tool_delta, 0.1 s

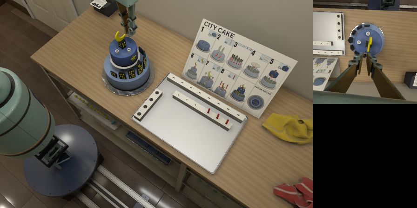R -133 764 771, 0 100 -1, -74 0 67, 14. Base. Camera 1044, -2 88 47, 100 3 0

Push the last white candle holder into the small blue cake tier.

R499500508500499500498 B500500500
